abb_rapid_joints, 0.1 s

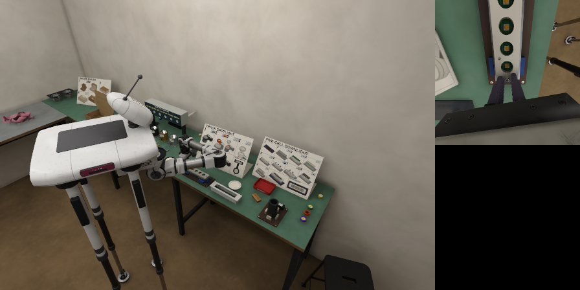R joints 17 92 -97 129 -93 83 -19, 493 270 61, 0 0 -100, -75 -66 0, 16. Torso joints 670. Base. Camera 99 -1138 1247, 34 75 -57, 91 -42 0
MoveAbsJ [17.3,92.2,-97.3,129.3,-93.0,83.2,-19.1], vmax, fine, tool0;
g_MoveTo 15.9;
Set_torso [670.2];
Set_base [0.0,0.0,0.0];

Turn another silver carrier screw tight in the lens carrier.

MoveAbsJ [17.3,93.1,-97.7,129.4,-92.7,82.2,-46.6], vmax, fine, tool0;
Set_base [0.0,0.2,0.0];
